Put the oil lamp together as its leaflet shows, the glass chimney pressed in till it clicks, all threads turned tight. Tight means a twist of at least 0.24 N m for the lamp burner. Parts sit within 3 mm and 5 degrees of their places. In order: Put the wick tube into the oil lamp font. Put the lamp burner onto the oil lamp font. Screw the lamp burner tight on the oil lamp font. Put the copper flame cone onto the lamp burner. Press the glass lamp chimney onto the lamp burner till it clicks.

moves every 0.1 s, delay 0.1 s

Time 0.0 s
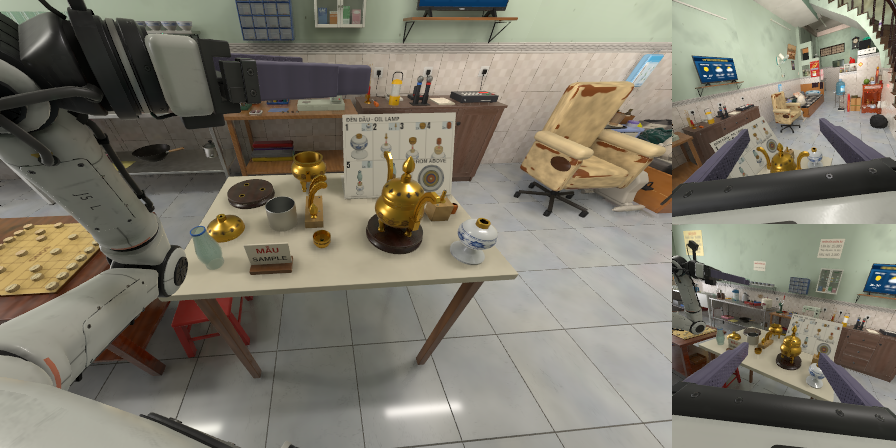C540 R584536267457515589590501544128e600595180 L499507332581508558558499419128e425572308

hold
L501500500
L503501500499501501500
L508503500498502503500e498492504
L512505500497502505500e496487506
L516508499496503507500e496483507
L519511500495503509500e495478508
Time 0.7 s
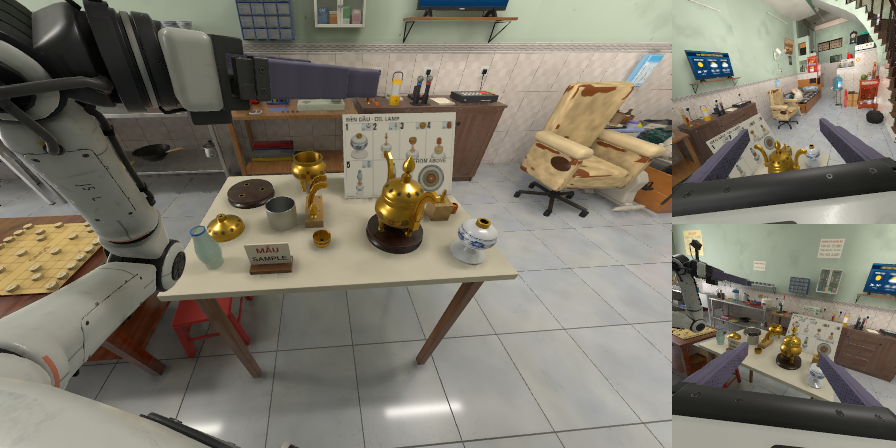C540 R584536267457515589590501544128e600595180 L503508332582513556556499417128e424569310

L519514503494502511500e494474509
L517518505492501512500e493471508
L513521508491500513500e490469506
L508524511491497514500e490466505
L502525516490494515500e489465504
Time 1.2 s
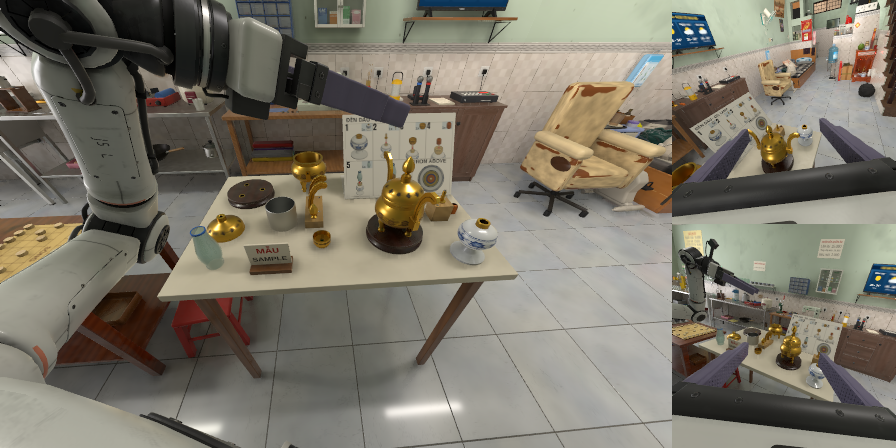C540 R584536267457515589590501544128e600595180 L512517334578537550554500416128e421554314

L495525520489492514500e488465501
L488525523489489513500e485465498
Re500500500 L481523526489487512500e486467496
L475520527490486510500e486471494
L471517526491485509500e487473493
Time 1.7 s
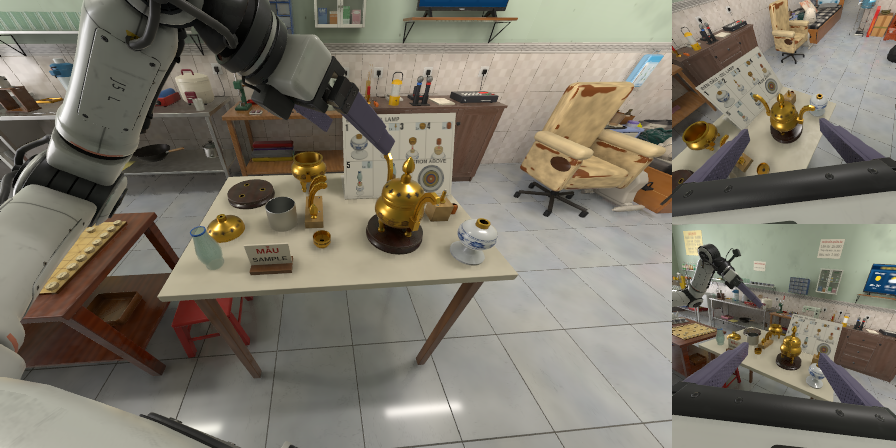C540 R584536267457515589590501544128e600595180 L508531346555566552568500427128e414535315

L468513524492485507500e488475492
L468510521493485506500e488480492
L470508518494486504500e491485493
L474506515495488503500e491487493
L479504511496491502500e493489494
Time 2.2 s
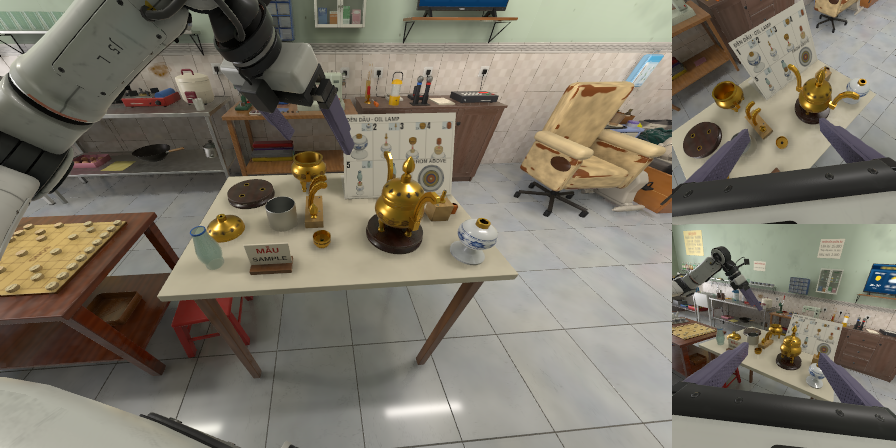C540 R584536267457515589590501544128e600595180 L492538359531579553586500449128e407523310

L485502507498494501500e495494496
L493501504499497501500e498496498
Le500499500
L500500500
hold
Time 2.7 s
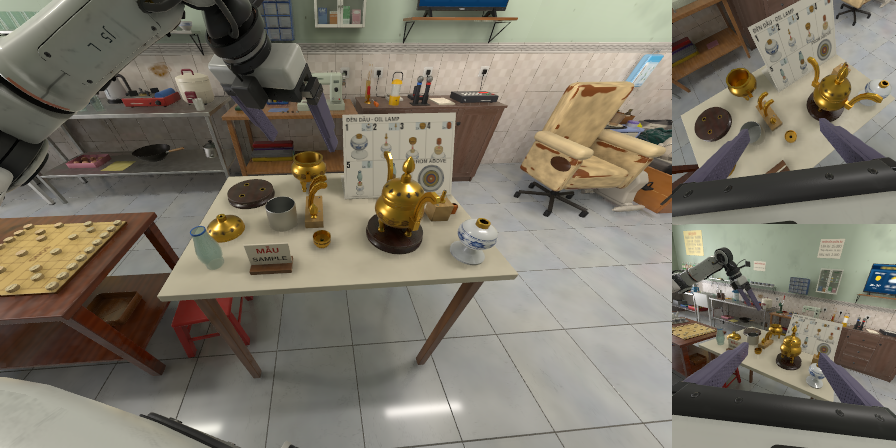C540 R584536267457515589590501544128e600595180 L485539362524582552591500458128e405520309

hold
B500500499
B500500493
B500500484
B500500474
L502500500 B500500464
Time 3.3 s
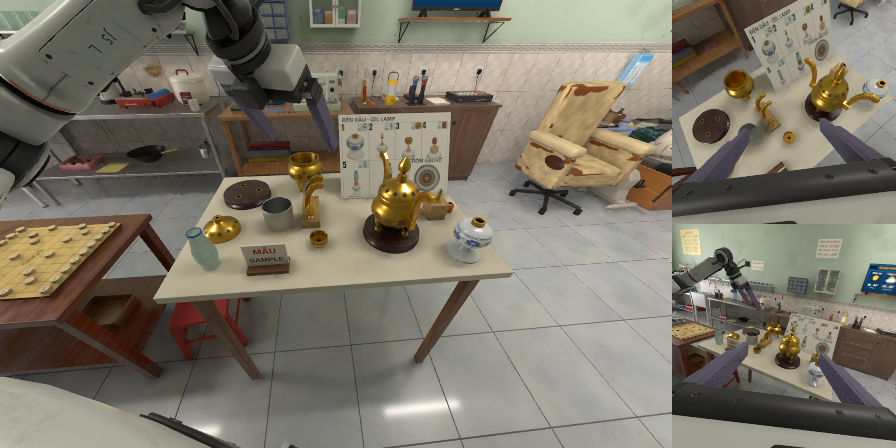C540 R584537267457515589590501544128e600595180 L485539362524582552591500458128e405520309

R501500499 B500500456
B500500449
B500500442
B500500435
L501500500 B500500430
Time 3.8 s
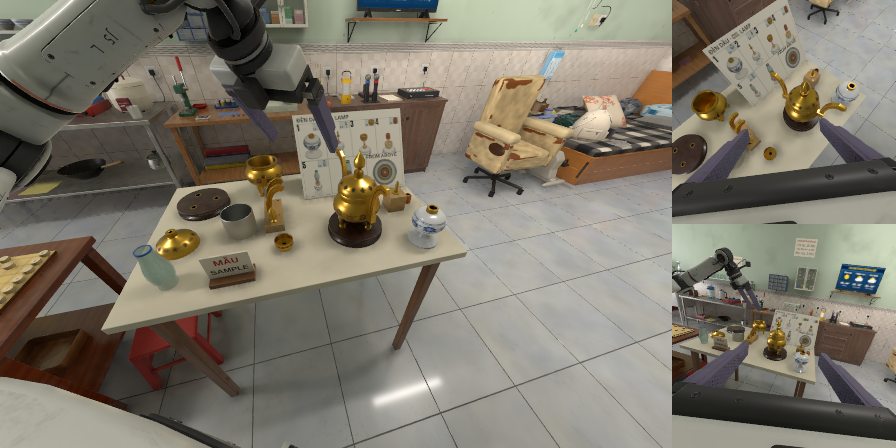C540 R584537267457515589590501544128e600595180 L485539362524582552591500458128e406520309

B500500426
B500500424
B500500422
B500500421
B500500422
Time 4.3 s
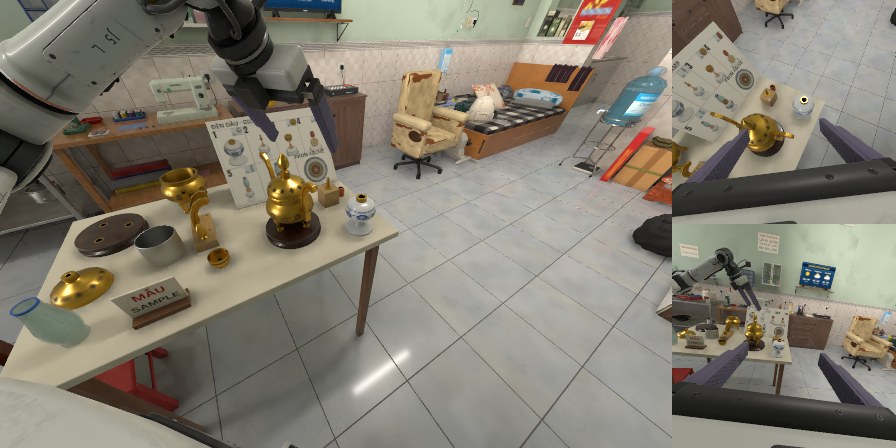C540 R584537267457515589590501544128e600595180 L485539362524582552591500458128e406520309

B500500424
B500500426
B500500430
B500500436
B500500442
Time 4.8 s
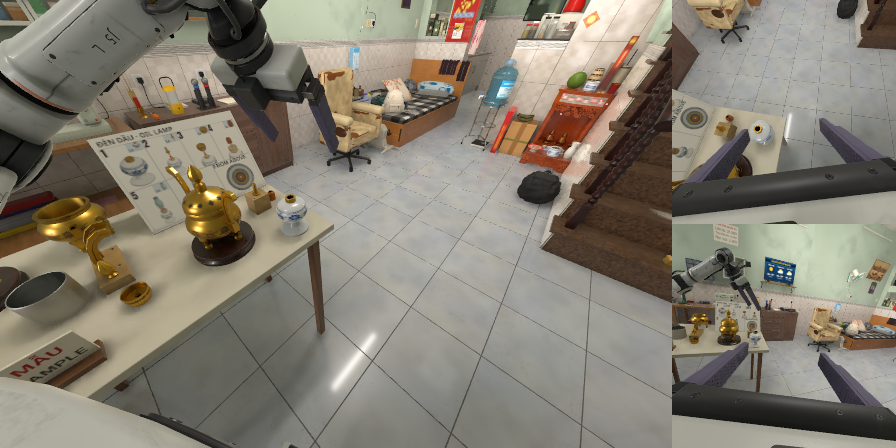C540 R584537267457515589590501544128e600595180 L485539362524582552591500458128e406520309

B500500449
B500500457
B500500466
L499500500 B500500475
R499500501 B500500484
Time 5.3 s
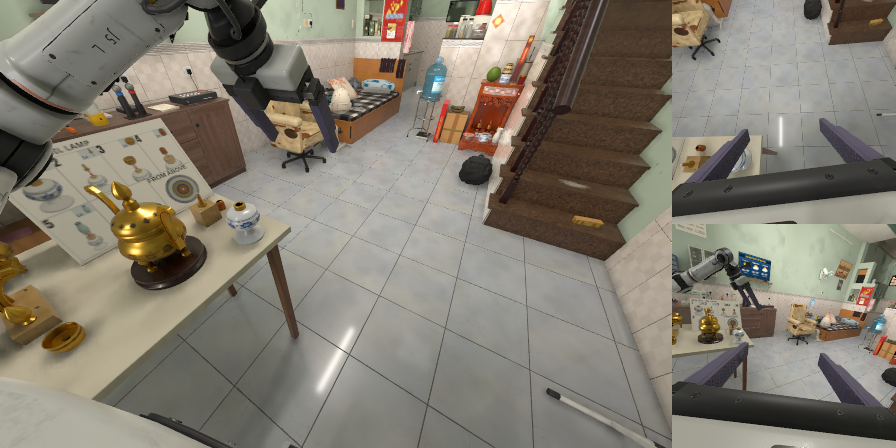C540 R584537267457515589590501544128e600595180 L485539362524582552591500458128e406520309

L498500500 B500500493
B504500499
B513500501
B523500500
B532500500
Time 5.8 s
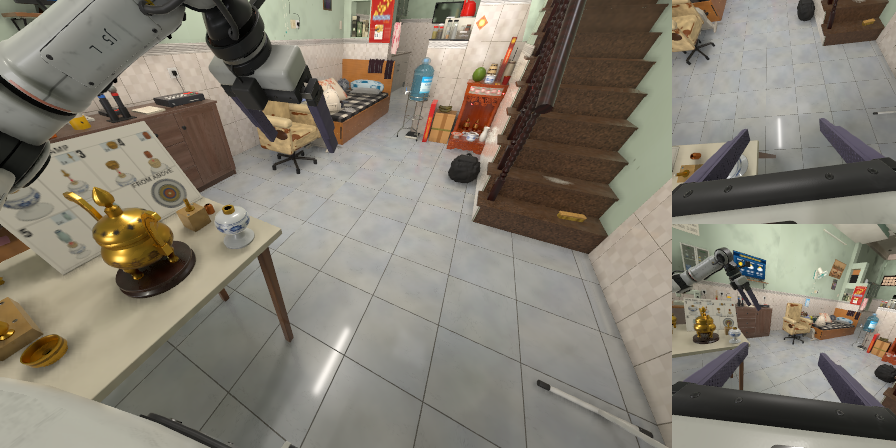C540 R584536267457515589590500544128e600595181 L485539362524582552591500458128e406520310

B541500500
L500500500 B549500501
B555500501
B559500501
B563500501
